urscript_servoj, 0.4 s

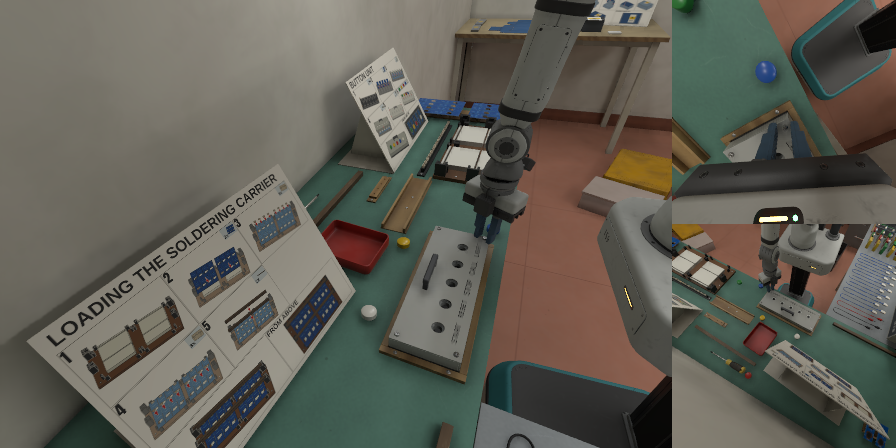R joints 10 30 142 -3 7 113, 378 -60 850, 1 -1 -100, -86 52 -1, 18. Torso joints 539. Base. Camera 451 613 1370, 30 -73 -61, -94 -33 -6
servoj([0.1811, 0.5293, 2.4792, -0.0485, 0.1218, 1.9798])
rq_move(212)
set_torso([0.539])
set_base([0.000, 0.000, 0.0000])

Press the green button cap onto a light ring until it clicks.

servoj([0.1943, 0.4716, 2.4807, -0.0304, 0.1786, 1.9128])
rq_move(152)
